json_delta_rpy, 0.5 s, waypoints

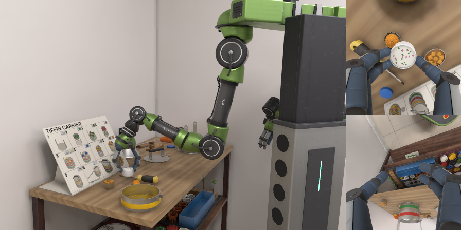R 324 -158 953, 25 7 -97, -48 87 -7, 56, tips 0 -37 145, 12 36 146, -12 36 147. L 301 590 907, -8 -6 -99, 1 100 -6, 39, tips 0 28 145, 12 -30 147, -12 -25 146. Base. Camera -950 861 1342, 92 -35 -15, -36 -93 2

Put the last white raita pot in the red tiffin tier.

{"right": {"position": {"x": 0.1, "y": -0.2, "z": -0.1}, "rotation": {"roll": 0.1, "pitch": 0.0, "yaw": 0.0}, "thumb": {"thumb_x": 0.0, "thumb_y": -0.3, "thumb_z": 0.0}, "index": {"index_x": 0.0, "index_y": 0.4, "index_z": 0.7}, "middle": {"middle_x": 0.0, "middle_y": 0.9, "middle_z": 0.0}}, "left": {"position": {"x": 67.5, "y": -92.1, "z": 19.8}, "rotation": {"roll": -0.4, "pitch": -0.1, "yaw": 0.0}, "grip": 0.19, "thumb": {"thumb_x": 0.0, "thumb_y": -8.2, "thumb_z": -1.7}, "index": {"index_x": 0.0, "index_y": 9.7, "index_z": -2.0}, "middle": {"middle_x": 0.0, "middle_y": 4.8, "middle_z": -0.9}}, "base": {"forward": -0.1, "left": 0.3, "turn_left": 0.0}}
